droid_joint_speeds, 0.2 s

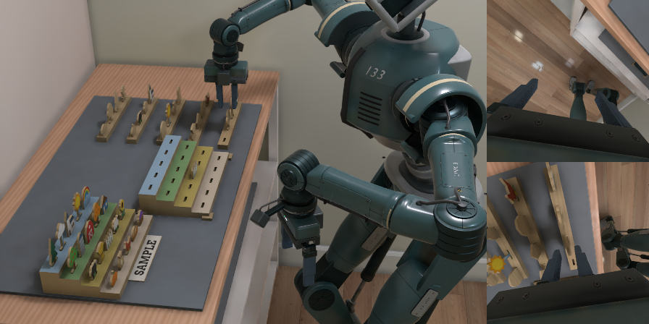R joints 64 99 -74 120 88 -80 137, 306 -449 98, 0 0 -100, -90 43 0, 26. L joints 79 69 -79 124 -93 93 -126, 369 282 130, 0 0 -100, 0 -100 0, 110. Torso joints 369. Base. Camera 799 1442 1129, -23 -82 -53, -96 29 -2

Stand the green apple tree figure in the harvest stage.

[-0.21, -0.12, -0.20, -0.06, -0.23, 0.35, 0.09, 0.76, 0.00, 0.00, 0.00, 0.00, 0.00, 0.00, 0.00, 0.00, 0.000, 0.000, 0.000, 0.00]
